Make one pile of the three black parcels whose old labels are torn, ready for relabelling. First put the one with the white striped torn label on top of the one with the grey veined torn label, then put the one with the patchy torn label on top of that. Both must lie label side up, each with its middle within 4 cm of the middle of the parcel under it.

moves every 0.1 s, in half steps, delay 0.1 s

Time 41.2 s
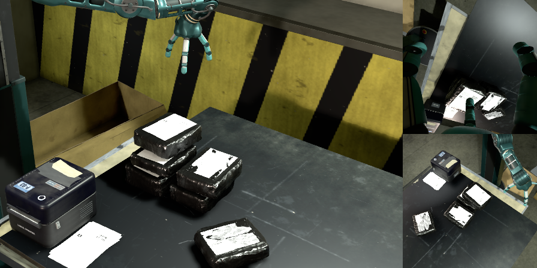C530 R491695716500600500581500441148t500416653i573542653m427542653e443634683

hold
R503498494500504500500
R509496487500512500500
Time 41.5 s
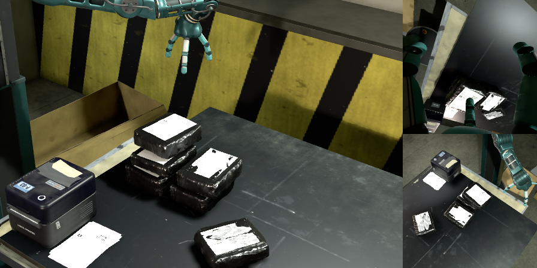C530 R491695716500600500580500441148t500416653i573542653m427542653e443635683

R519492474500522500500
R524490462500532500500
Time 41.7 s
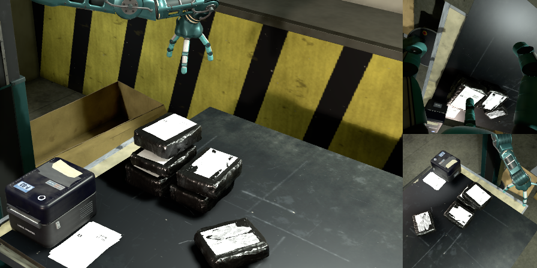C530 R493695714500600500576500435148t500416653i573542653m427542653e444635681

R528486452499538499500
R528484449500540497500
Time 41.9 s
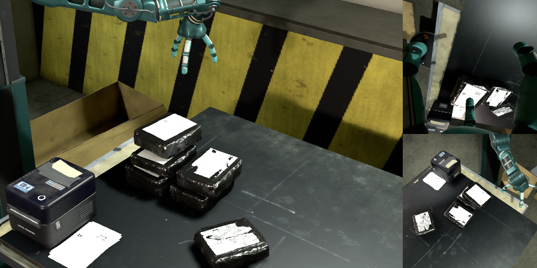C530 R496693709500600500567500426148t500416653i573542653m427542653e444638678

R526482448501540496500
R522482447501540496500
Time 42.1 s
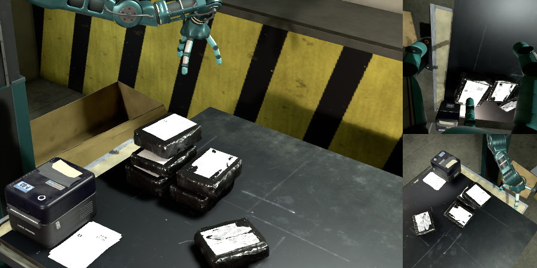C530 R499691704501600500555499417148t500416653i573542653m427542653e444641674

R519480444501540496500
R518478443501540496500
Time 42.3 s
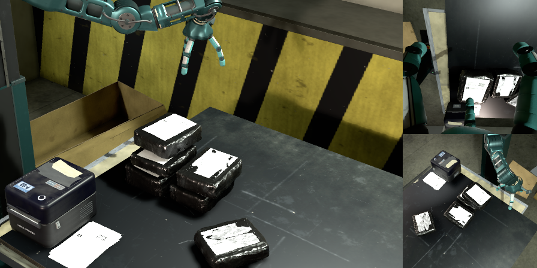C530 R501689698503600500543499410148t500416653i573542653m427542653e443645670

R516476439500540494500
R515476437500540494500
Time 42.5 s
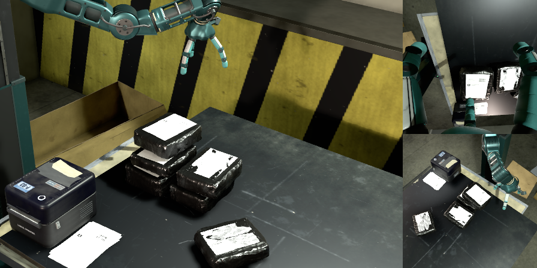C530 R503687692505600500530498405148t500416653i573542653m427542653e442647666

R512476437501540493500
R511476439503540494500
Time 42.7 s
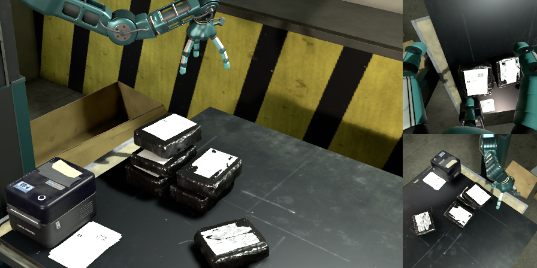C530 R504684684508600499512498401148t500416653i573542653m427542653e441650663

R509476437503540494500
R512474437501540493500
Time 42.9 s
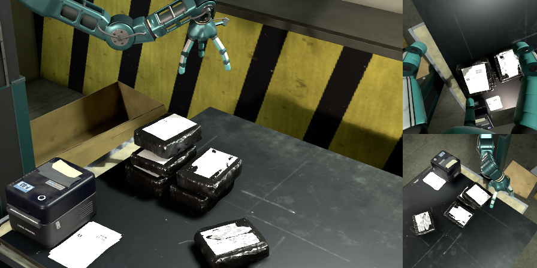C530 R505682679509600499501499400148t500416653i573542653m427542653e441652659

R512474437501540493500
R511474439503540494500
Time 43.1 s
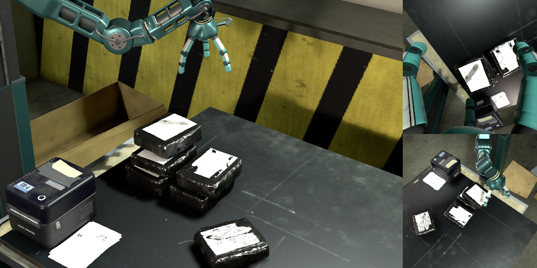C530 R506679673511599498487500401148t500416653i573542653m427542653e440654656

R509474437504540496500
R509476437503540494500
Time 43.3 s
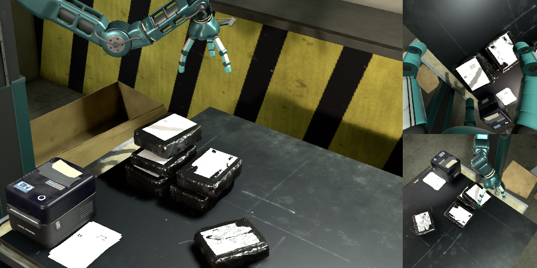C530 R508677666513599498473502404148t500416653i573542653m427542653e439654652

R512476437503540494500
R512476437505540494500
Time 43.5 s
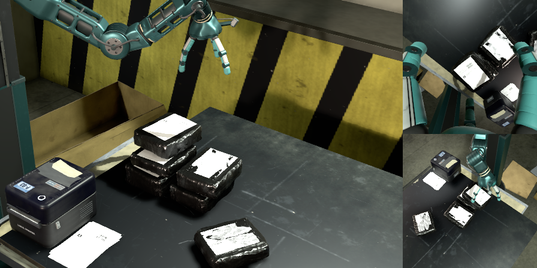C530 R509674660514599498459504409148t500416653i573542653m427542653e439655650

R512474437505540494500
R511474439505540494500
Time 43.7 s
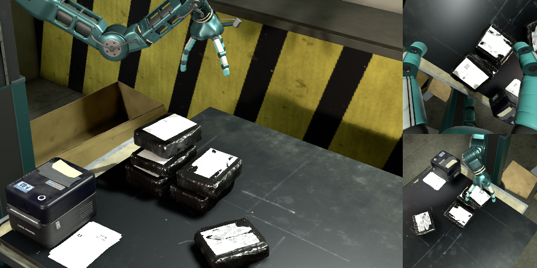C530 R510672653516599498447507416148t500416653i573542653m427542653e439655646

R512474437505540494500
R512474437505540494500
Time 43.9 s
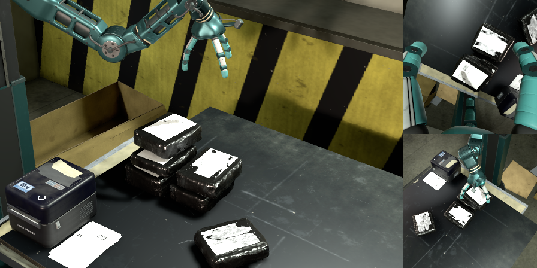C530 R511669647517598498435510424148t500416653i573542653m427542653e439654643

R511474439505538494500
R509474437505538494500
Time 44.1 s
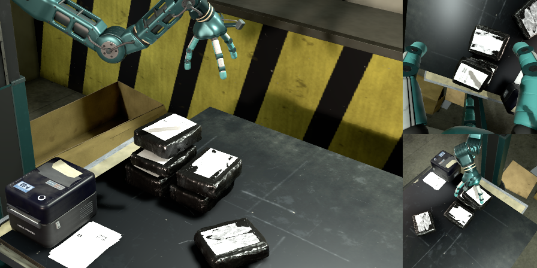C530 R512666641519598497426512434148t500416653i573542653m427542653e438654641

R509474437505540494500
R512474437505540494500
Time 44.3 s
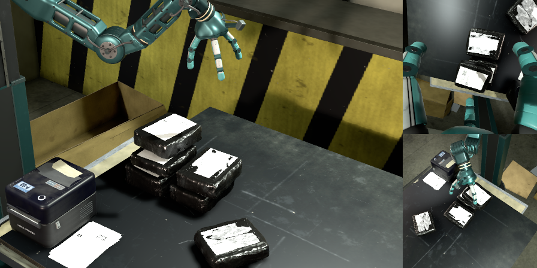C530 R513664634520598497418515445148t500416653i573542653m427542653e438653638

R512474437507540493500
R511476439507538493500
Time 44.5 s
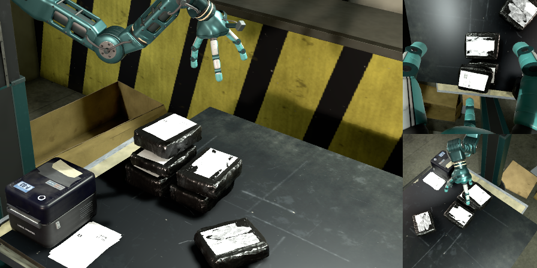C530 R515661628522597496411518458148t500416653i573542653m427542653e439651636

R511474439507538493500
R511474439507540493500
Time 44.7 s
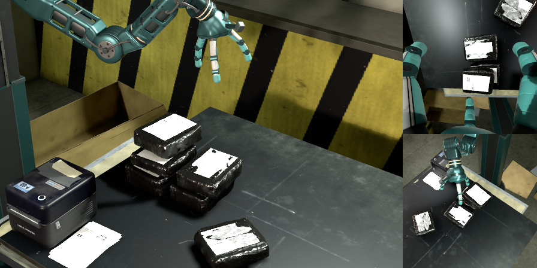C530 R516658621524597496407522471148t500416653i573542653m427542653e439650633

R511476439507538493500
R509476443505536494500
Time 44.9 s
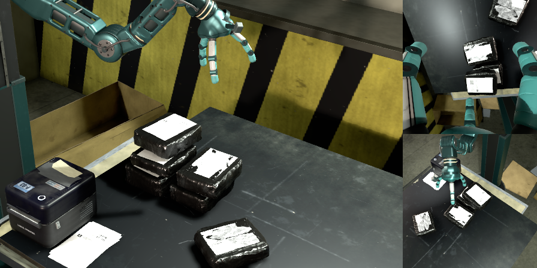C530 R517656615525597495404525485148t500416653i573542653m427542653e439648631

R508480453504530496500
R506486464504522496500
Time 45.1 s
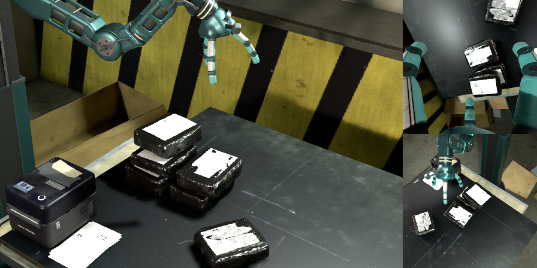C530 R518654610526596494404526496148t500416653i573542653m427542653e439646629

R503492479503514497500
hold
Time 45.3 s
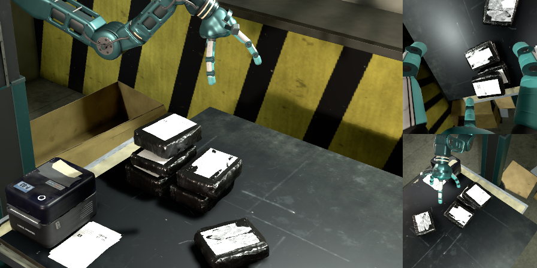C530 R519653607527596494404527502148t500416653i573542653m427542653e439645628

hold
hold
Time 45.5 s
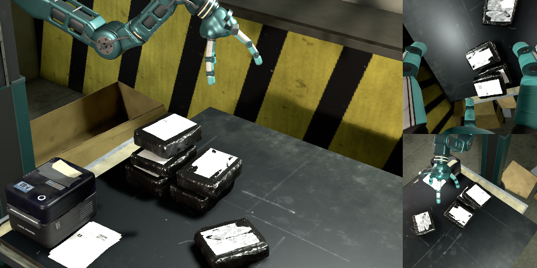C530 R519652607527596494404527503148t500416653i573542653m427542653e439645628

hold
hold
Rt500495498i504503498m496503498
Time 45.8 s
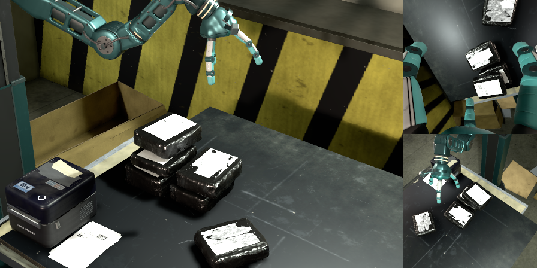C530 R519653607527596494404527503148t500416652i573542653m427542653e439645628

Rt500487492i512507493m488507493
Rt500479487i518510488m482510488
Rt500481486i518510487m482510487
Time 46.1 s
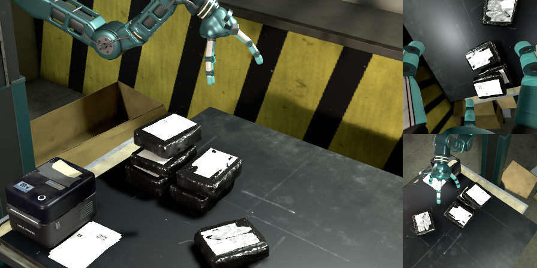C530 R519653607527596494404527503148t500407648i580546649m420546649e439645629

Rt500488490
hold
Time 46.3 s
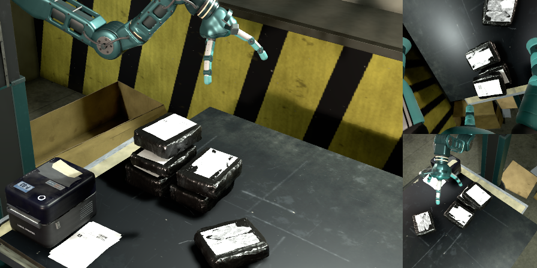C530 R519653607527596494404527503148t500393637i593553639m407553639e439645629

Rt500499498
hold
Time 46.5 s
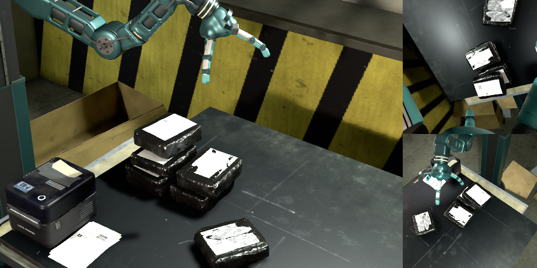C530 R519653607527596494404527503148t500391635i594555638m406555638e439645629

hold
R500504500
R500512500e500512500
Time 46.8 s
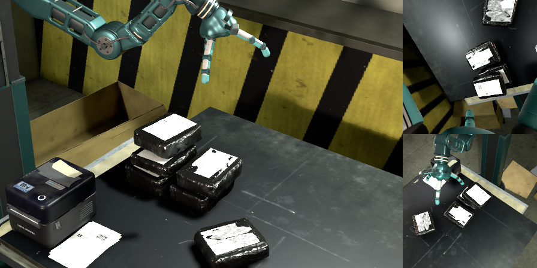C530 R519653607527596494404527503148t500391635i595555638m405555638e439645629

R500524500e500524500
R500532500e501532499
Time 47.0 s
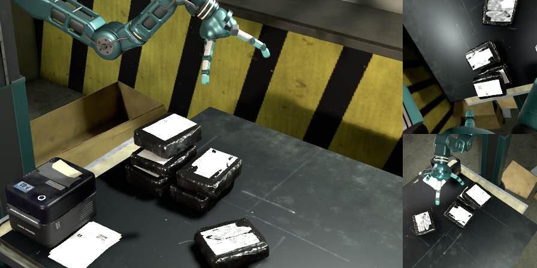C530 R519654607527596494404527503148t500391635i595555638m405555638e439648629

R500538500e500538500
R500548500e499544501
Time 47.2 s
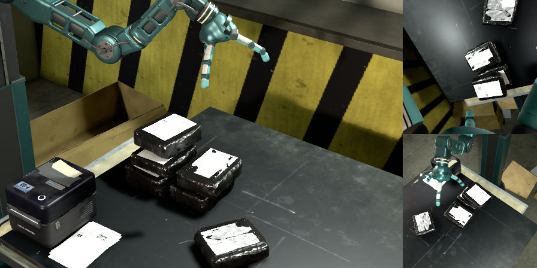C530 R519658607527596494404527503148t500391635i595555638m405555638e439652629

R500550500e497546500
R500544500e500542500
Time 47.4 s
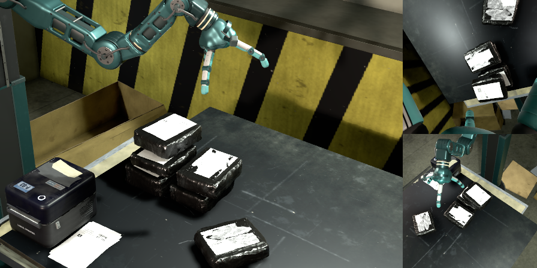C530 R519663607527596494404527503148t500391635i595555638m405555638e439657629

R500540500e500540500
R500538500e501538499
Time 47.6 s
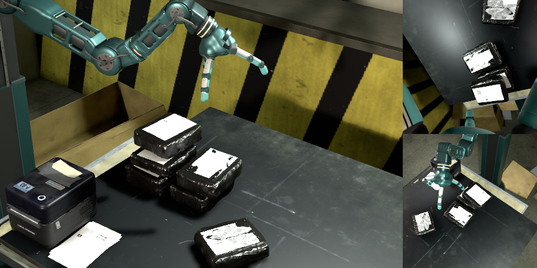C530 R519668607527596494404527503148t500391635i595555638m405555638e439661629

R500540500e500540500
R500538500e501540499
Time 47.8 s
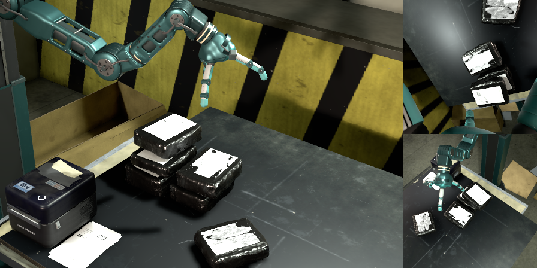C530 R519672607527596494404527503148t500391635i595555638m405555638e439665629

R500544500e500544500
R500544500e500544500
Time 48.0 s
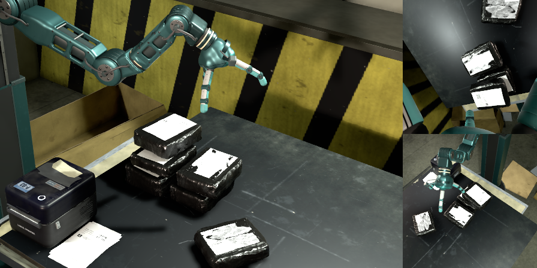C530 R519676607527596494404527503148t500391635i595555638m405555638e439669629

R500542500e500542500
R500540500e501540499
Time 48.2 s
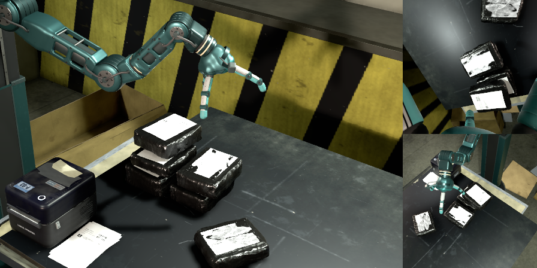C530 R519680607527596494404527503148t500391635i595555638m405555638e439674629

R500542500e500542500
R500544500e500542500
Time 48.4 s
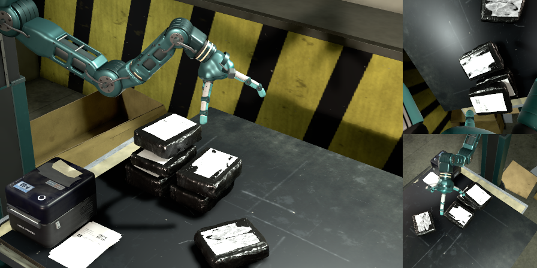C530 R519686607527596494404527503148t500391635i595555638m405555638e439678629

R500542500e500542500
R500540500e500542500
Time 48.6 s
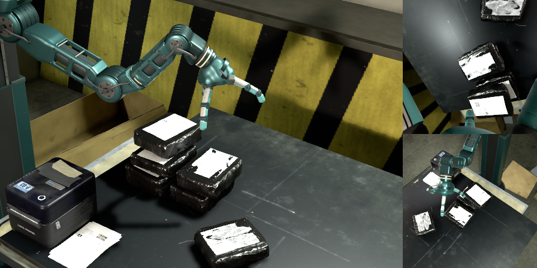C530 R519689607527596494404527503148t500391635i595555638m405555638e439682629

R500540500e501540499
R500542500e500542500
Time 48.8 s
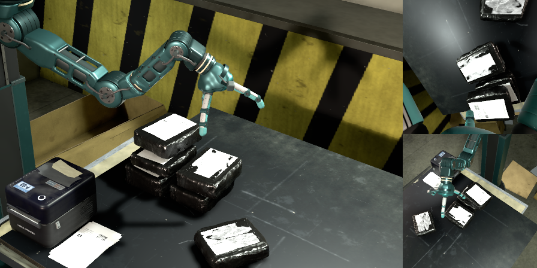C530 R519693607527596494404527503148t500391635i595555638m405555638e439687629

R499542501e500542500
R499540501e500540500
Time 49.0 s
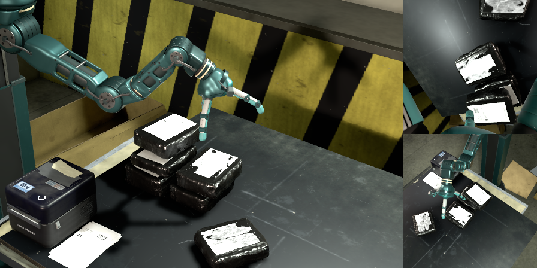C530 R519698607527596494404527503148t500391635i595555638m405555638e439691629

R500536500e501538499
R500542500e501542499
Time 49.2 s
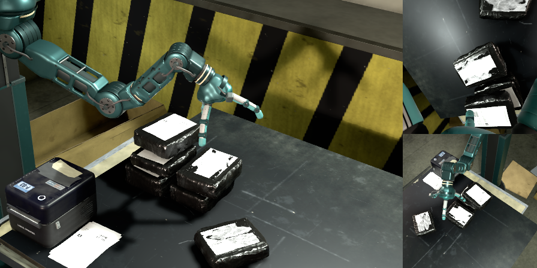C530 R519702607527596494404527503148t500391635i595555638m405555638e439695629

R499546499e500546500
R499544499e500544500
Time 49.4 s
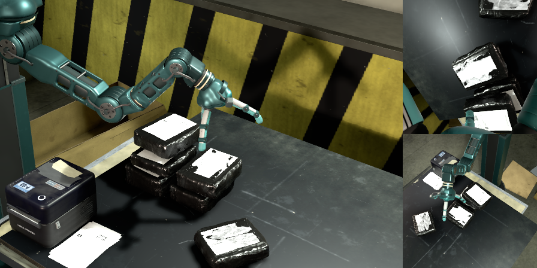C530 R519706607527596494404527503148t500391635i595555638m405555638e439700629

R500542500e500542500
R500540500e500540500
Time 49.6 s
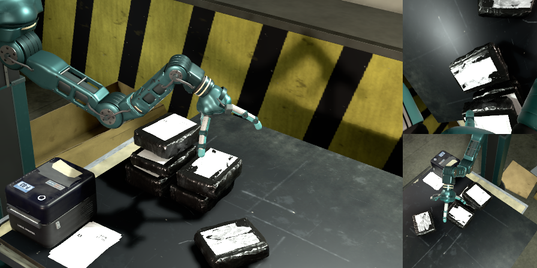C530 R519711607527596493404527503148t500391635i595555638m405555638e439704629

R500540500e500540500
R500540500e501540499
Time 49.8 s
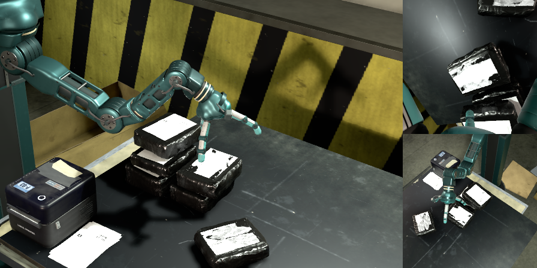C530 R519715607527596494404527503148t500391635i595555638m405555638e439708629

R500538500e503538500
R500530500e504532498
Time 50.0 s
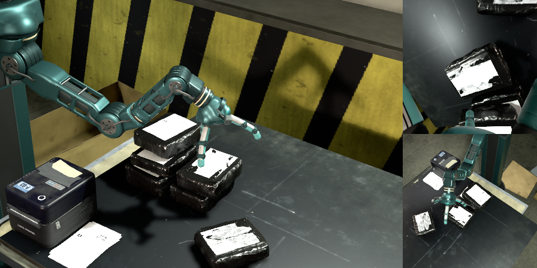C530 R519719607527596494404527503148t500391635i595555638m405555638e439712629

R500518500e504522498
R500510500
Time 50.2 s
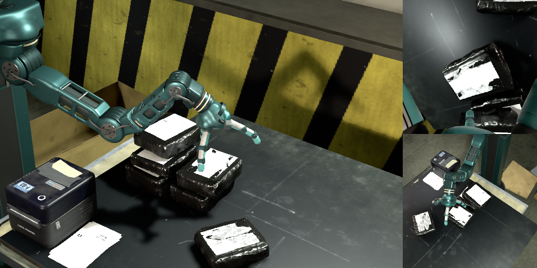C530 R519722607527596494404527503148t500391635i595555638m405555638e439715629

hold
hold
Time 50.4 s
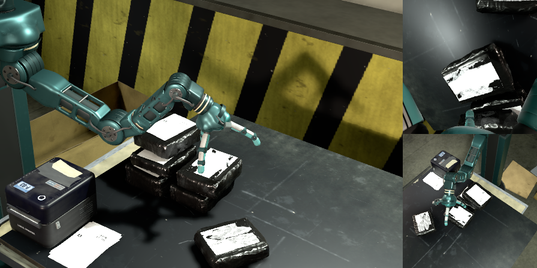C530 R519722607527596493404527503148t500391635i595555638m405555638e439715628

hold
hold
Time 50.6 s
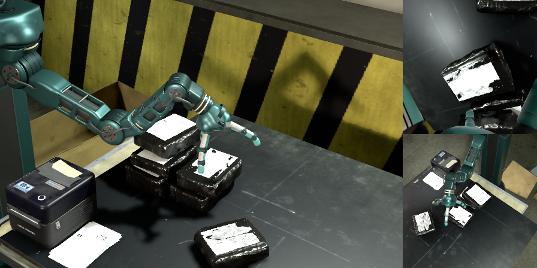C530 R519722607527596494404527503148t500391635i595555638m405555638e439715629

R500502497
R507512487
R516522471
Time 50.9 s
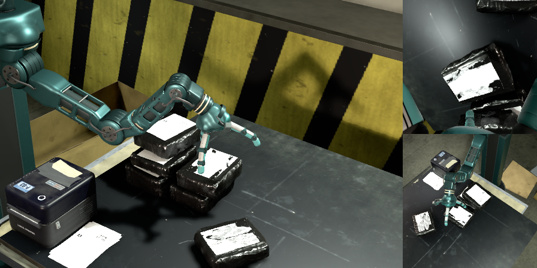C530 R519723607527596493404527503148t500391635i595555638m405555638e439715628

R525536452
R529546442
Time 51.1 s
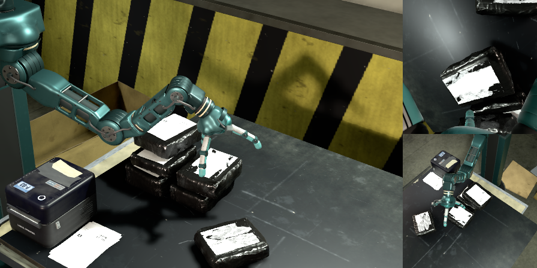C530 R521725604527596494404527503148t500391635i595555638m405555638e439714626

R522552455
R512552476
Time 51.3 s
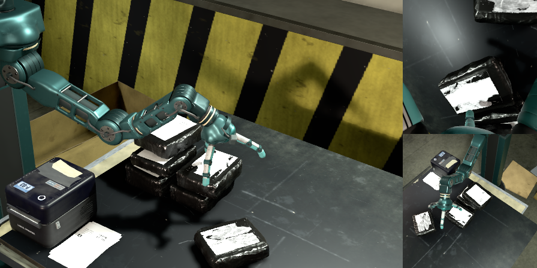C530 R524730598527596494404527503148t500391635i595555638m405555638e439712624

R504544493
R501532499
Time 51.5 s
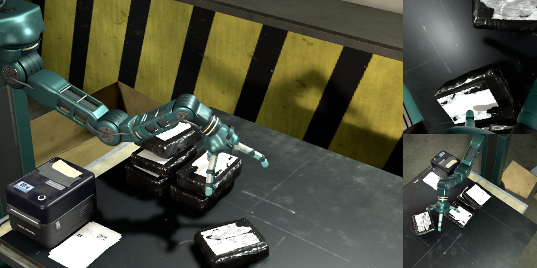C530 R525737596527596494404527503148t500391635i595555638m405555638e438714624

R500524500
R500528500
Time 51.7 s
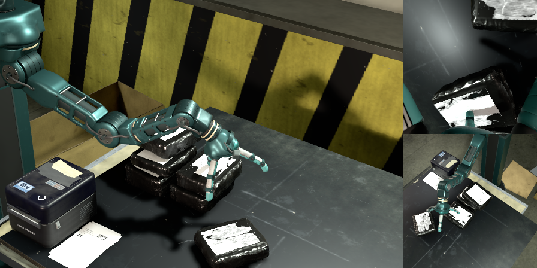C530 R525737596527596494404528503148t500391635i595555638m404556636e438715624

R500534500m502499501
R500538500m503498502
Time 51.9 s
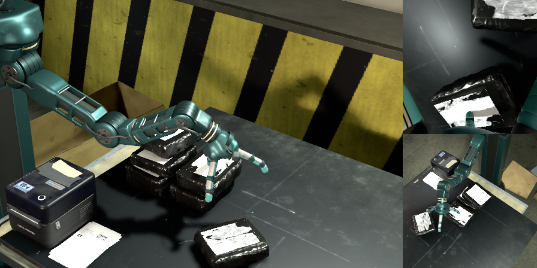C530 R525738595527596496404527504148t500391635i595555638m403556635e438714623

R501538493
R505536483m504498502
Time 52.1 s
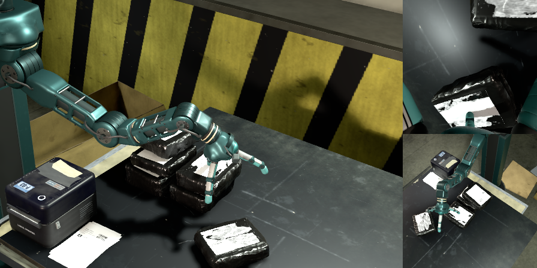C530 R525739595527596498404527504148t500391635i595555638m403556636e438713622

R507534469m505497503
R508530459
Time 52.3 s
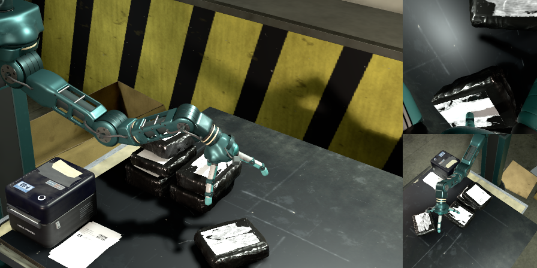C530 R525739595526597500403526505148t500391635i595555638m402557634e438711621

R511526450m508496505
R512524449m509495505
